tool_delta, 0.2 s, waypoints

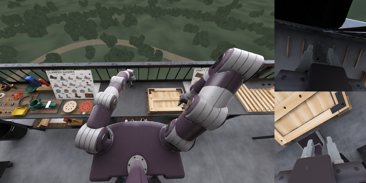R 355 675 299, 1 100 1, 95 0 -31, 34. L -70 823 631, -1 97 25, 100 0 2, 38. Base. Camera 870, 0 85 53, 100 0 0

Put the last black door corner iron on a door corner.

R500500500500500498500 L494498524499501501500 B500501500
